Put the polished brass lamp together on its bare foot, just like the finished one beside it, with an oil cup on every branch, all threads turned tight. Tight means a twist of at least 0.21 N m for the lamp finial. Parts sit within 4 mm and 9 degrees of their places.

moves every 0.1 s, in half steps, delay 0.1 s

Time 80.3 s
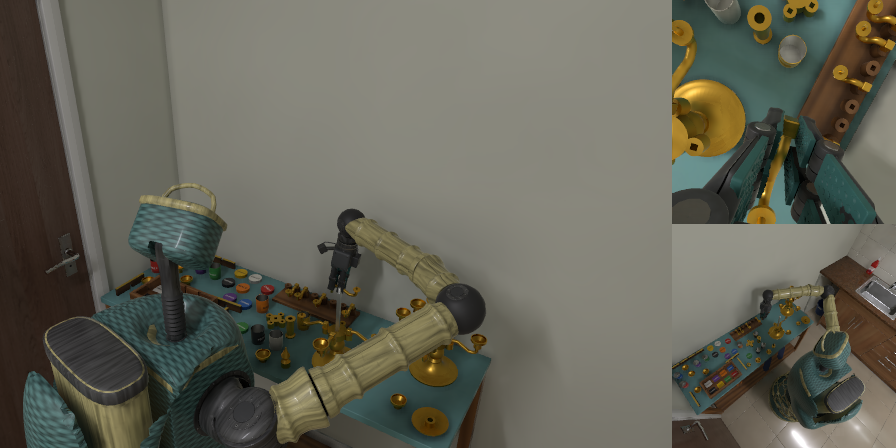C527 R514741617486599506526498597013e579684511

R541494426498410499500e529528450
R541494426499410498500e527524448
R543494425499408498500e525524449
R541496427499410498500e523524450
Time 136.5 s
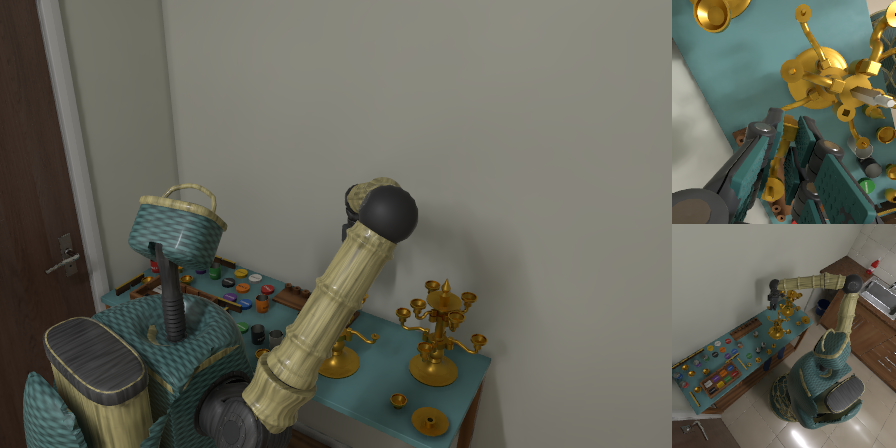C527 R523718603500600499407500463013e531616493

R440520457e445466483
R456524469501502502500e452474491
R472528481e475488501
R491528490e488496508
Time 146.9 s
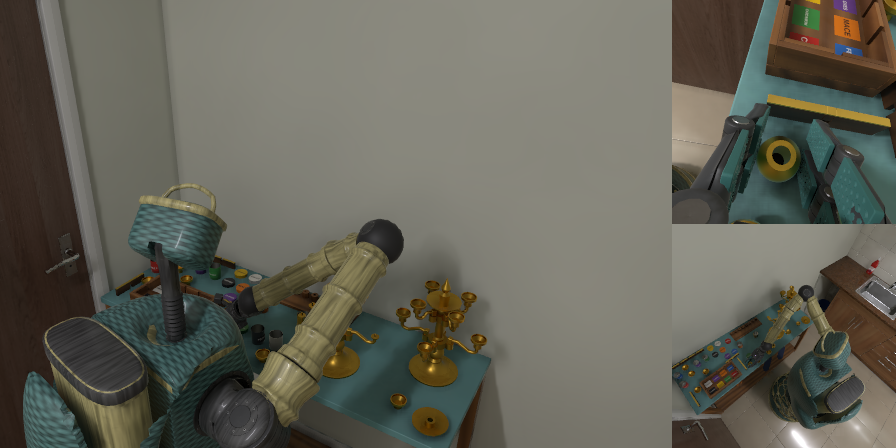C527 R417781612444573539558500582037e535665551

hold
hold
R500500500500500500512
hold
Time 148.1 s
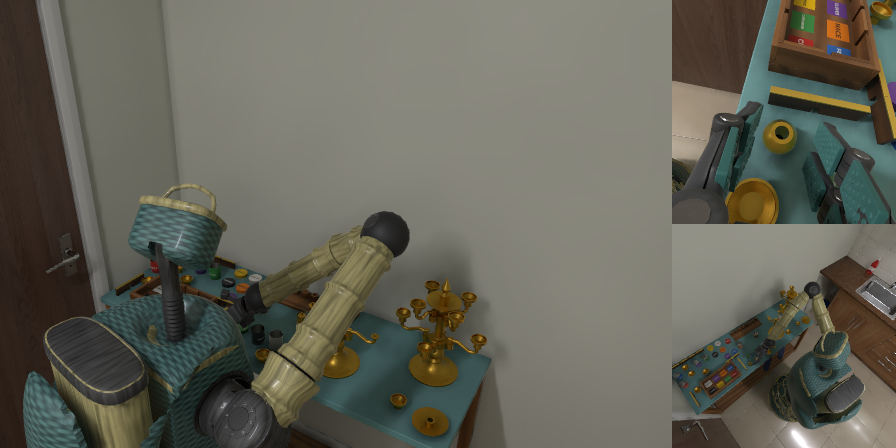C527 R425772607444573540558500581049e536655543

R531452476494518493500e457408440
R510476493488536487500e421418471
R492494502482550482497e382420497
R482502509478556481497e341416505
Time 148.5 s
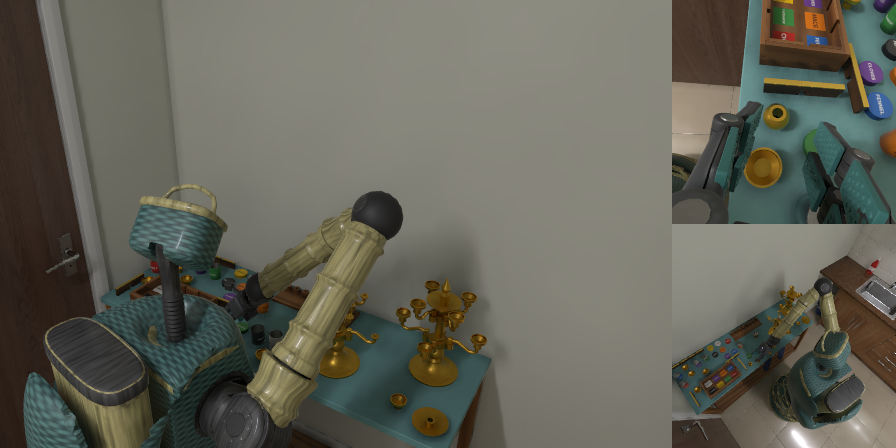C527 R430763603457579544572501569049e529636530

R481506512476558482500e326424505
R481506512475558485500e380464516
R482506509474556489500e435500527
R484508509472558491500e456516536
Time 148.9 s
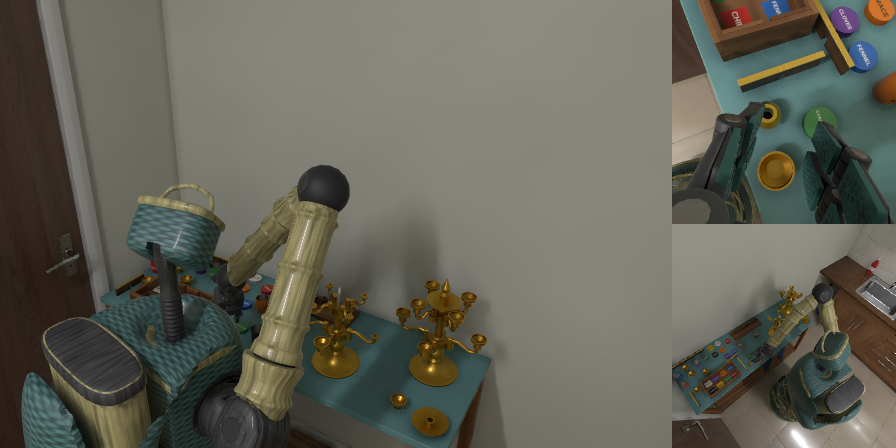C527 R426764605485590542595500533046e500623532

R478508509469562494500e463524544
R471506508466568497500e471532550
R472506510465572502500e479538550
R474506510467568508500e491540546
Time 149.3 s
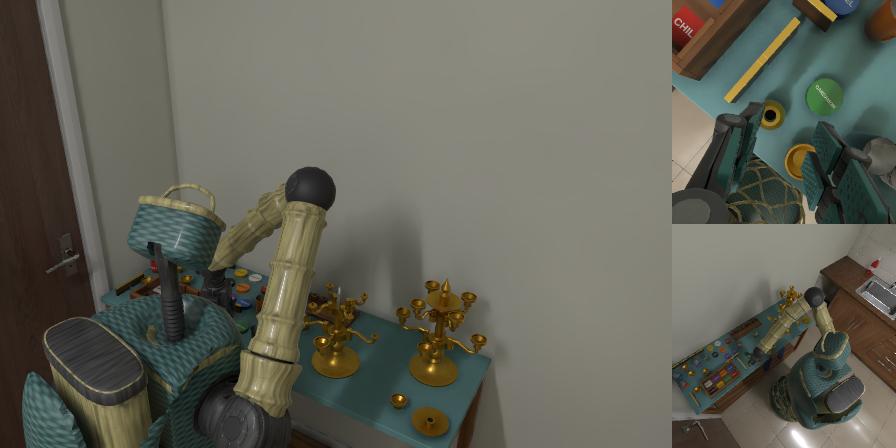C527 R421765607503598522599500485046e492628541

R476504509472560510500e499536538
R481504508479548508500e502530529
R487504504487532506500e505520517
R492502502493516504500e505510509
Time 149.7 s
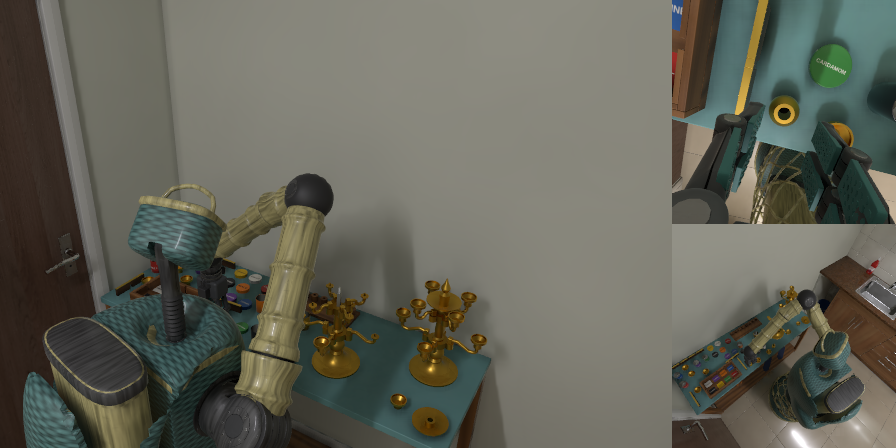C527 R417767609502600502585500447046e490635549

R498500501497506503500
R500500500
hold
hold
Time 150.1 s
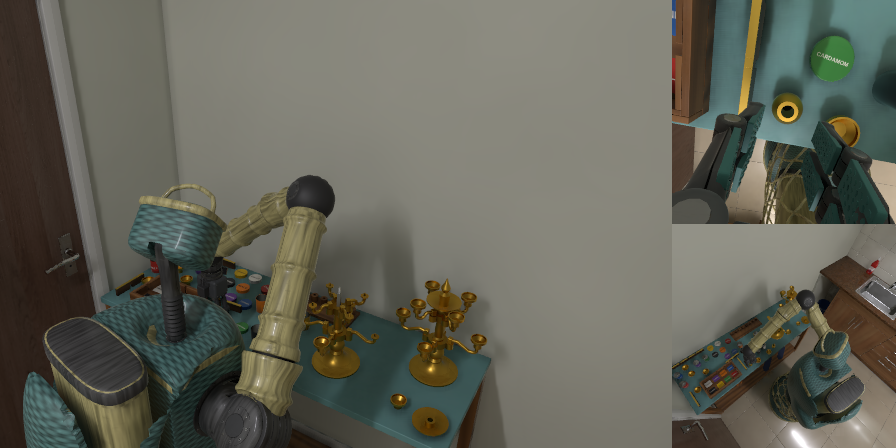C527 R416767609500600500582500443046e491637551

R504510505
R507524508e501514512
R507542510e519538528
R507552510e521546536
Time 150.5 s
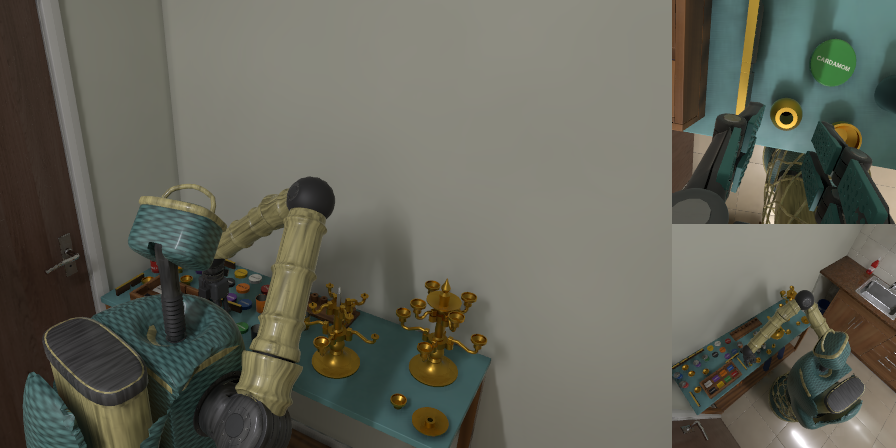C527 R417770610500600500582500443046e491638552

R506552507e507536529
R502542501e493520519
R499526498e492510509
R500512500e497504503
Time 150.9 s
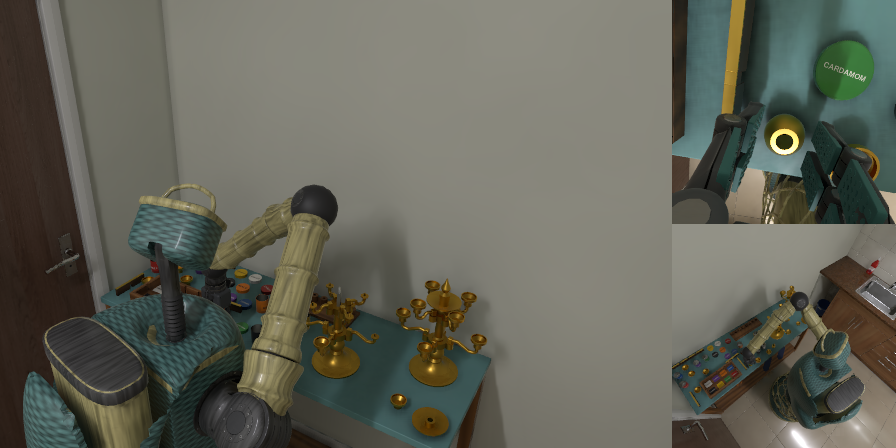C527 R418780611500600500582500443046e493646558

R500504500e507508504
R499502498500500500460e514510506
R499500498500500500460e511508503
R500500500502500499460e504502501
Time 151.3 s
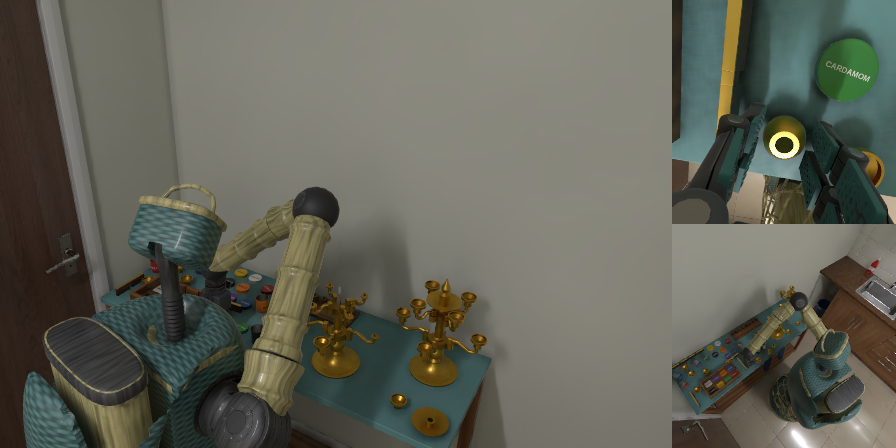C527 R418782611500600500582500443035e494648559

R500500500500500500490
R500500500500500500490
R500496500500500500490
R500490500
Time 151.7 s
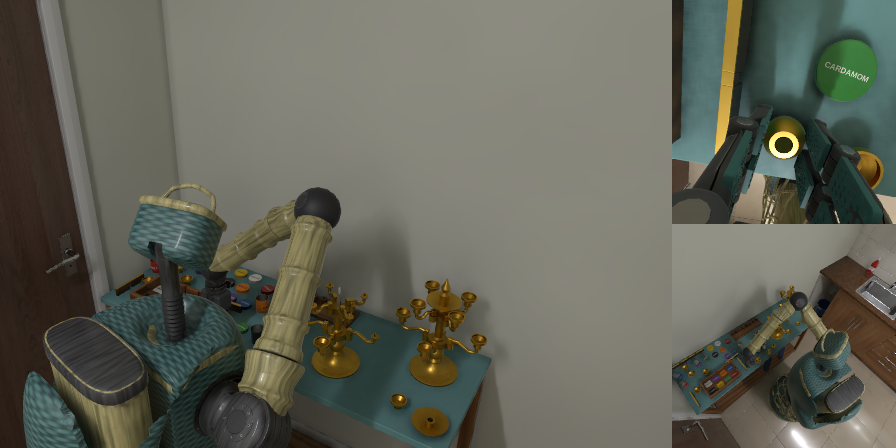C527 R418781611500600500582500443033e495648559

R500478500
R500468500
R500450500
R502432499e519476474
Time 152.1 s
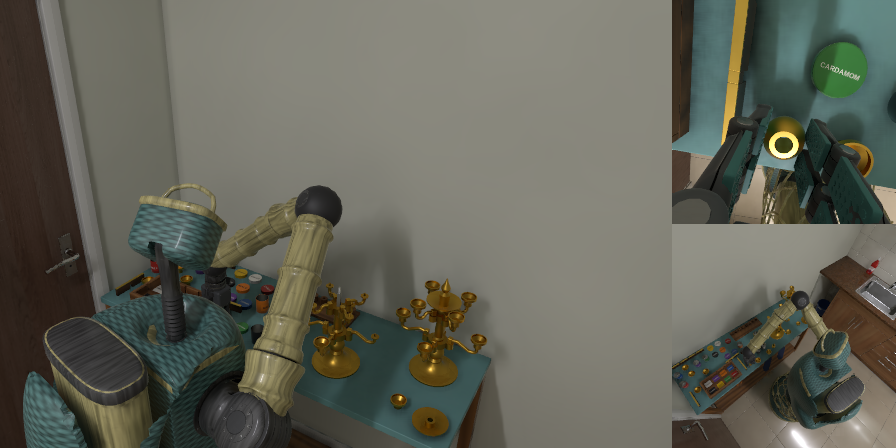C527 R418776611500600500582500443032e496646558

R512414499e533470463
R528404496500498500500e545466454
R560412491500496500500e567470445
R590426486498496501500e584476438
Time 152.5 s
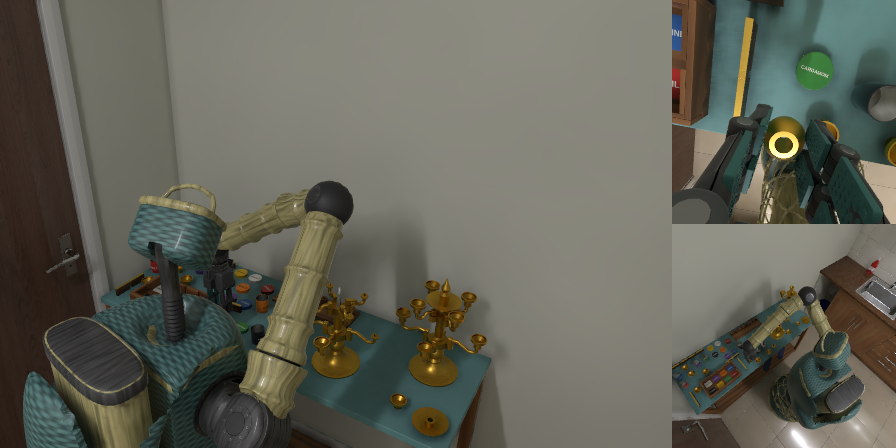C527 R422758611500600501583500444032e502640550

R606436486498494501500e593482433
R612438484499494498500e592488429
R610440483499494498500e589492426
R610440484499494498500e584494425
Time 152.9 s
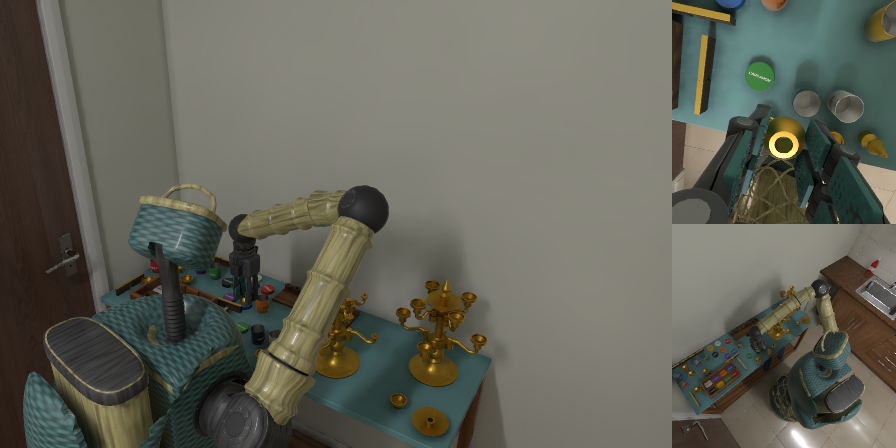C527 R445744607500600501585500447032e522635535

R612442484499494498500e579496423
R612440484500494500500e575500422
R612440484500494500500e571504421
R612440484499494498500e563506423
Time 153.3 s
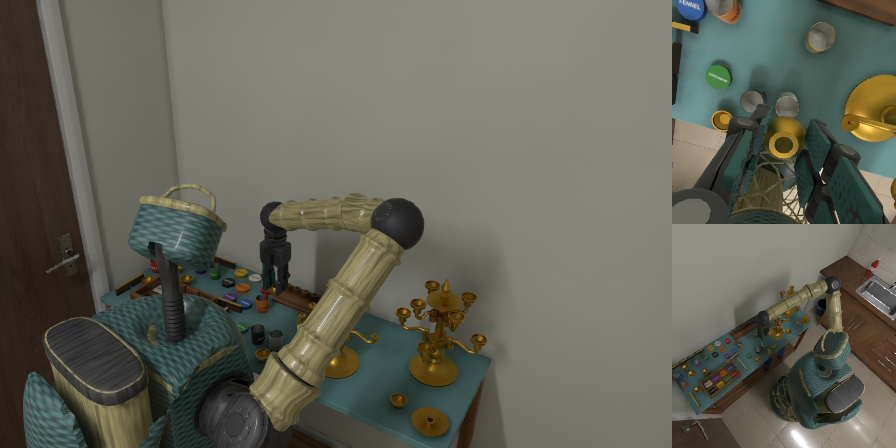C527 R468731603499600501587501451032e539635518

R612442484498494499500e557508425
R612440484498494499500e553510426
R612440484499494498500e548512428
R608440485499494498500e542512431
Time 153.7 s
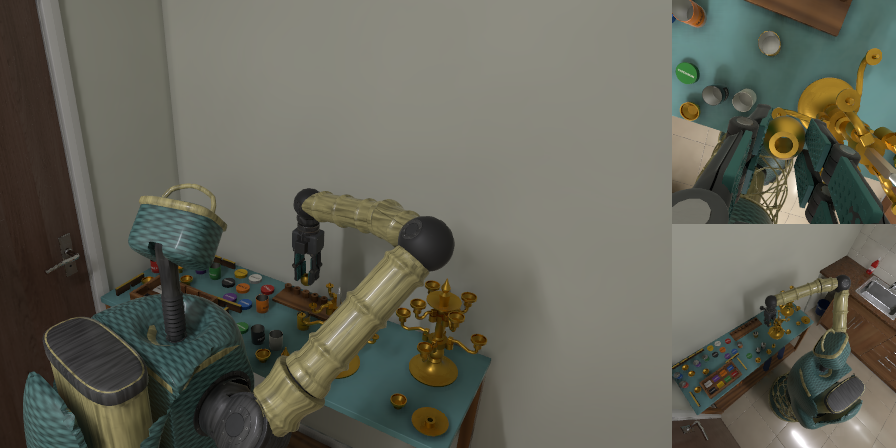C527 R492718599499600500589501455032e553637501

R596446486499494498500e533510442
R580456489499494498500e526508455
R557470494e516506470
R536480496e510504483
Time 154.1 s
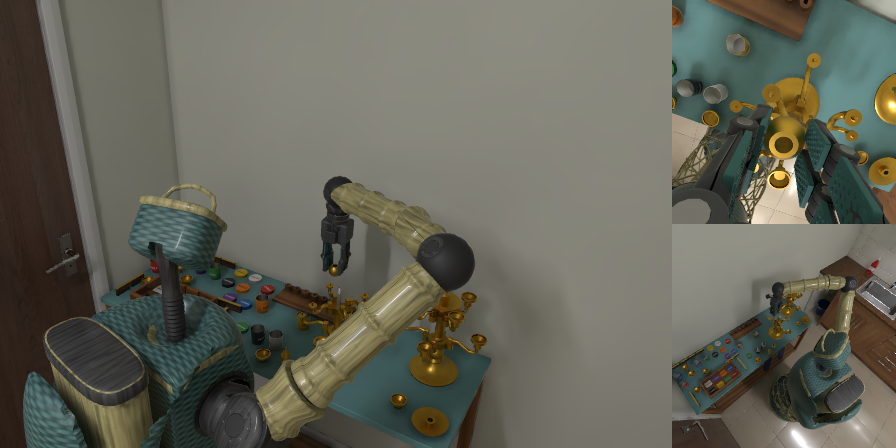C527 R511708596499600500591501459032e561639488

R516490499
hold
hold
hold
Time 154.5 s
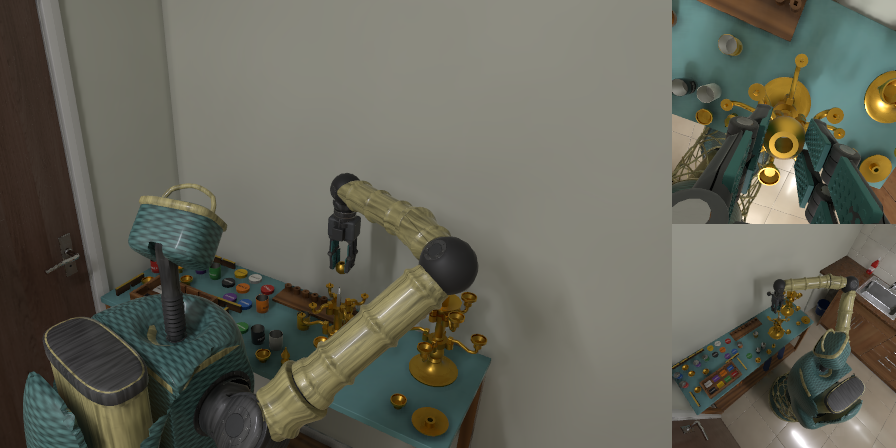C527 R514706595500600500591500459032e562640486

R498500486
R495502470
R495504454
R495508447
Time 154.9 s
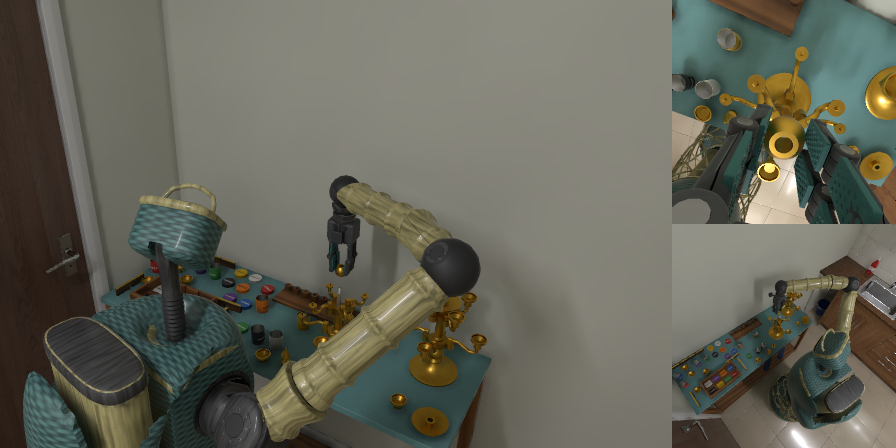C527 R514707591500600500591500459032e562640483

R497518461e514510469
R497526482e514514490
R499528496
R498524501500500500500
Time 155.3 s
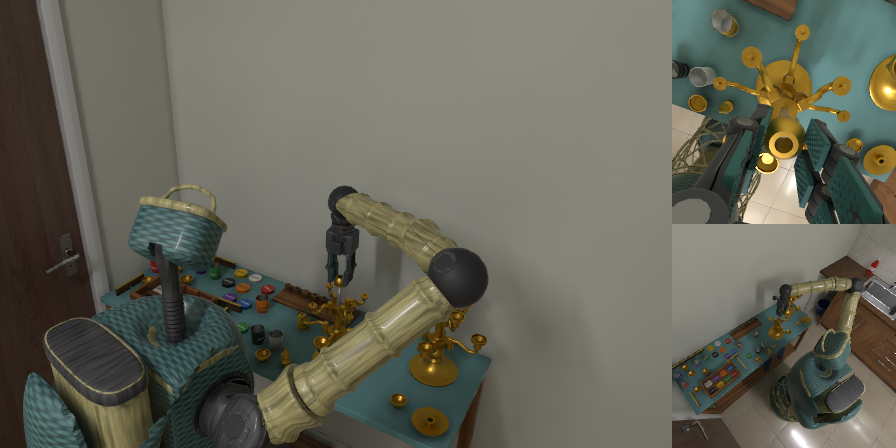C527 R513711584500600500591500459032e565641477

R498522499
R500522500
R501524502
R498526501
